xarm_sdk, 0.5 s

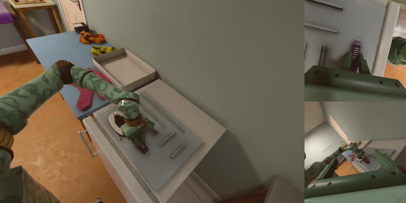R 384 -196 335, 31 95 -5, 87 -30 -39, 110. L 454 185 31, 6 -35 -93, -99 -16 0, 19. Camera 300 -51 613, 42 53 -74, 84 -54 10
right.set_servo_cartesian([383.6, -196.0, 334.8, -97.7, -67.1, -10.9])
right.set_gripper_position(850)
left.set_servo_cartesian([453.6, 185.3, 31.3, 180.0, -20.9, -80.5])
left.set_gripper_position(150)

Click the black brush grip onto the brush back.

right.set_servo_cartesian([383.9, -195.5, 335.2, -97.9, -67.1, -10.7])
left.set_servo_cartesian([454.1, 185.5, 34.5, 179.6, -20.7, -80.4])
left.set_gripper_position(76)
